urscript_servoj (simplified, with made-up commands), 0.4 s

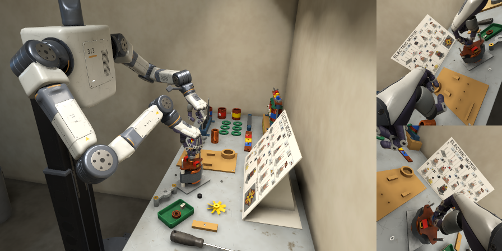R joints 35 16 -67 111 6 -88 54, 462 30 148, 5 -5 -100, 96 27 3, 1, tips 16 38 123, 23 54 124, 6 54 122, -10 41 61, -21 40 56. L joints 5 60 -22 126 48 -60 14, 435 250 179, 0 0 -100, -87 50 0, 10, tips 17 -29 106, 17 -65 108, 6 -44 74, -10 -40 66, -22 -39 60. Torso joints 905. Base. Camera 668 -846 644, -22 89 -39, 97 24 -1
right: servoj([0.6170, 0.2791, -1.1684, 1.9297, 0.1043, -1.5377, 0.9460])
right: rq_move(251)
right: set_thumb([0.016, 0.038, 0.123])
right: set_index([0.023, 0.054, 0.124])
right: set_middle([0.006, 0.054, 0.122])
right: set_ring([-0.010, 0.041, 0.061])
right: set_little([-0.021, 0.040, 0.056])
left: servoj([0.0952, 1.0423, -0.3872, 2.2020, 0.8434, -1.0457, 0.2436])
left: rq_move(229)
left: set_thumb([0.017, -0.029, 0.106])
left: set_index([0.017, -0.065, 0.108])
left: set_middle([0.006, -0.044, 0.074])
left: set_ring([-0.010, -0.040, 0.066])
left: set_little([-0.022, -0.039, 0.060])
set_torso([0.905])
set_base([0.000, 0.000, 0.0000])

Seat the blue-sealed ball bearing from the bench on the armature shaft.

right: servoj([0.5842, 0.3219, -1.1213, 1.9129, 0.1971, -1.4347, 0.9559])
right: rq_move(247)
right: set_thumb([0.016, 0.041, 0.123])
right: set_index([0.024, 0.055, 0.125])
right: set_middle([0.006, 0.056, 0.124])
right: set_ring([-0.010, 0.040, 0.063])
left: servoj([0.1026, 1.0401, -0.3889, 2.1924, 0.8519, -1.0461, 0.2361])
left: rq_move(227)
left: set_thumb([0.017, -0.030, 0.106])
left: set_little([-0.022, -0.040, 0.059])
set_torso([0.904])
set_base([0.000, 0.000, 0.0001])
